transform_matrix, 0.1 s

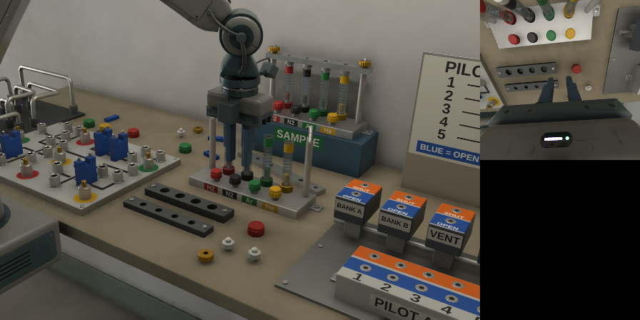R 391 -365 984, 1 0 -100, 0 -100 0, 24. Base. Camera -357 -849 1369, 77 49 -40, 55 -83 3
matrix: 1.000 0.000 0.008 0.391 0.000 -1.000 -0.003 -0.365 0.008 0.003 -1.000 0.984; gripper: 0.024
base: 0.000 0.000 0.000

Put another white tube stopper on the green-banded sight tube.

matrix: 1.000 0.000 0.005 0.344 0.000 -1.000 -0.003 -0.386 0.005 0.003 -1.000 0.963
